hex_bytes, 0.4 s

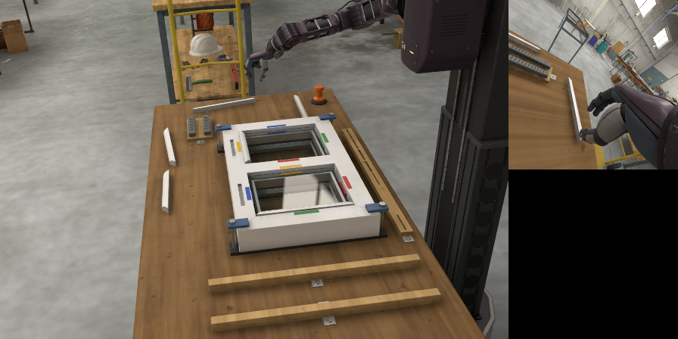R -34 710 1796, -17 98 7, -91 -19 38, 30, tips 13 18 104, 20 61 106, 5 61 105, -9 34 55, -18 33 50. Base. Camera 1675, -3 52 85, 100 5 0

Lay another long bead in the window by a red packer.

7DD7567E180281D773A3D7FC8118008007ED7FE7FF7EF7FE8008008008008008007FF804803
